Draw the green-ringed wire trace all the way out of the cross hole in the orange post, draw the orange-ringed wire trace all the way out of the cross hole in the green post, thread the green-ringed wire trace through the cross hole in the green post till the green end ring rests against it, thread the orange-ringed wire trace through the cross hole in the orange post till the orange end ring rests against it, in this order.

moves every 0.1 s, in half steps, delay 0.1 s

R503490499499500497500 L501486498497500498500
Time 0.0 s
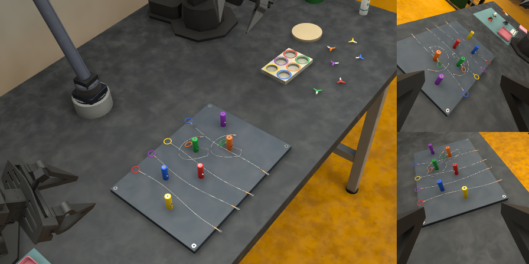C547 R439661361565557550558506419066 L507656471471549418408462510066

hold
L500488496495504493500
L498492492494512483500
L494496490493524468500
L491502483492536454500
L487504479490548440500
L484508475487560429500
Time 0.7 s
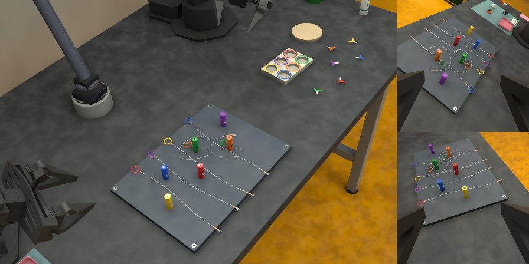C547 R439661361565557550558506419066 L506658470470552420405475519066

L483512472485572416500
L484518471483586408500
L485522466479598399500
L486528464477610395500
L487530463474622391500
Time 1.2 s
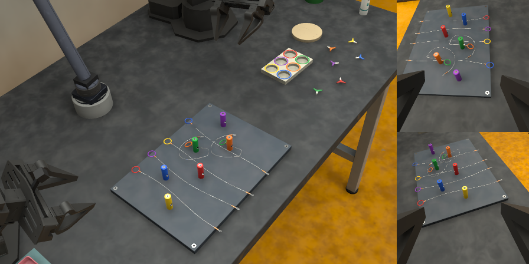C547 R439661361565557550558506419066 L503665466465567434437535569066

L488534461473634389500
L490534457472644388500
L492536454473654389500
L493536450474660391500
L495534447477666395500
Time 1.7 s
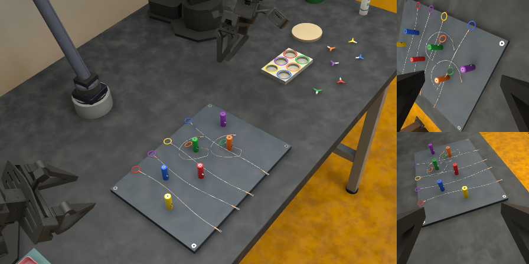C547 R439661361565557550558506419066 L501674460469583453541556572066

L497532443478670400500
L498530442484672406500
L498526439489672409500
L499522437494668414500
L495518435498662418500
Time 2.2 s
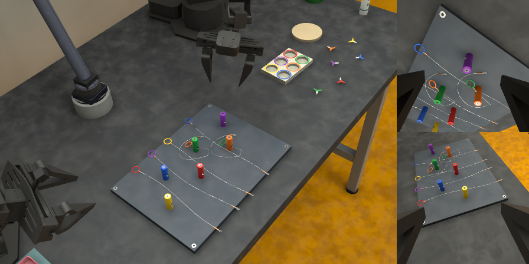C547 R439661361565557550558506419066 L500683451487595472595504469066

L495512435503654426500
L492508436507644430500
L491502438510634437500
L490498440510622441500
L488494443511608449500
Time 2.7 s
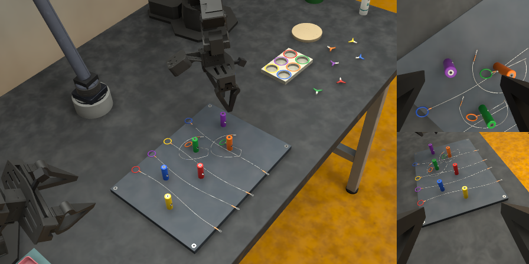C547 R439661361565557550558506419066 L500690441511597480510479403066

L487492449509592455500
L489488455510576462500
L489486462507560467500
L493482468504544477500
L493482475500528484500
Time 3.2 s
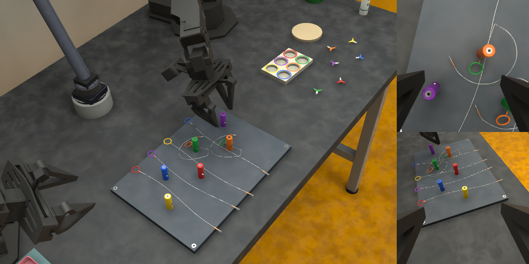C547 R439661361565557550558506419066 L498692433526594479445496417066

L495480481498516492500
hold
hold
hold
L499494490496500500494
L500508491496500500477
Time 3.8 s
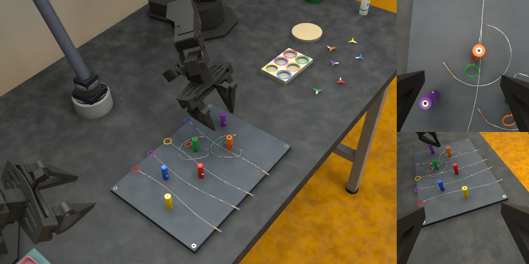C547 R439661361565557550558506419066 L497693432529593478436502424066

L503526486495500502500
L505540482492500502475
L507548483
L508546482493500501492
L506540485495502502500
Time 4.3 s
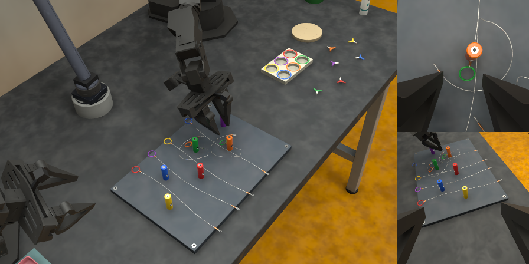C547 R439661361565557550558506419066 L497699430528593476435500424031

L504530489
L505520491
L506510494
hold
hold
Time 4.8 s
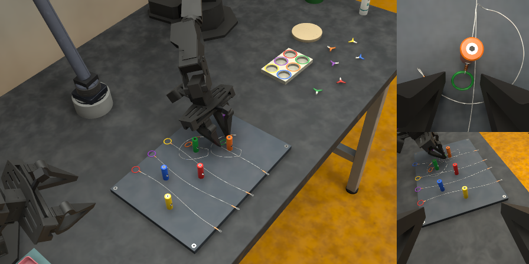C547 R439661361565557550558506419066 L497707428527593475434499425030

hold
L506490497497498498480
hold
hold
L504490497497498501500
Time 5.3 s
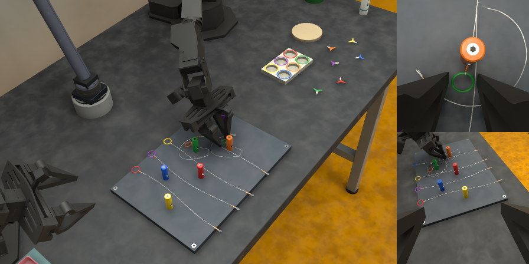C547 R439661361565557550558506419066 L498708428528593475434499425020

hold
hold
hold
hold
hold
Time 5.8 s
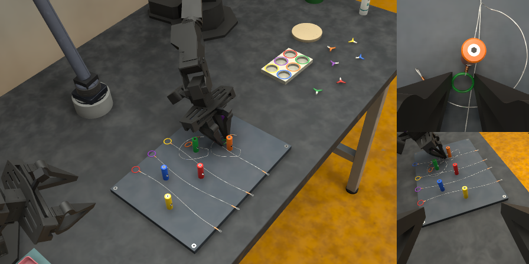C547 R439661361565557550558506419066 L498708428528593474434499425018

L498480495
L493472496495500502500
L487468499
L479466504495500502500
L469464510
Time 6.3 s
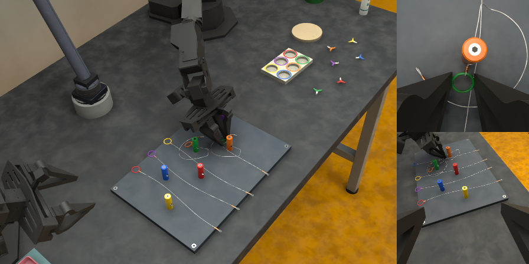C547 R439661361565557550558506419066 L498708428528593475434499425018

L462460515
L457458515493502501500
L458458518
L461454520491504500500
L466450524
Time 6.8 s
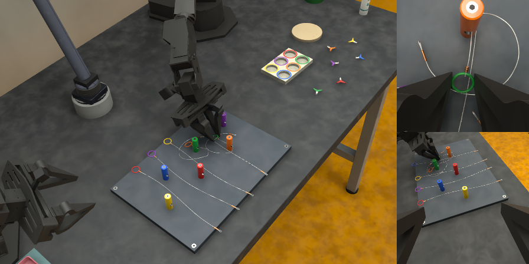C547 R439661361565557550558506419066 L491707433528593476434500425018

L468440528492508502500
L469428535492512502500
L474414545493516501500
L480400555491520500500
L490388563490522497500
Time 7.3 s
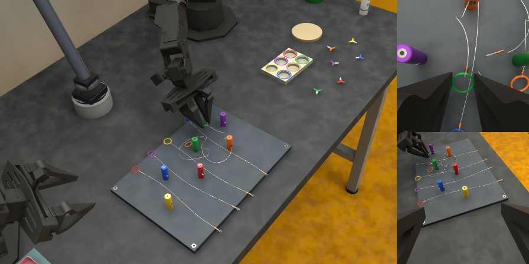C547 R439661361565557550558506419066 L486701439526593474430500428018

L497380567489522496500
L503370573487522495500
L504364578486522492500
L504358583484520491500
L505360585483520490500
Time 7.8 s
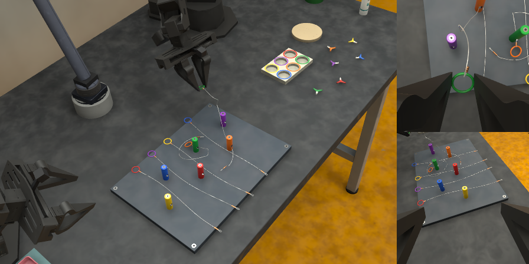C547 R439661361565557550558506419066 L486682453525591467421500439018

L508368580482520492500
L514378570483518493500
L525396542482514495500
L536418509481508496500
L554458469
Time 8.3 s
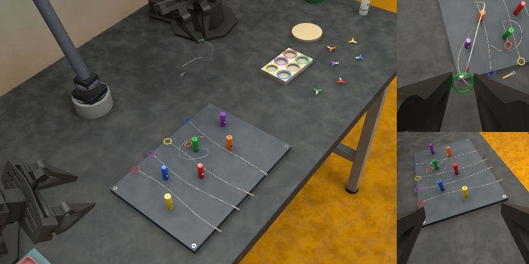C547 R439661361565557550558506419066 L487659467525586456413500450018

L569492435488498498500
L575520407490496497500
L580540394490494497500
L584544387490494497500
L588542384490494497500
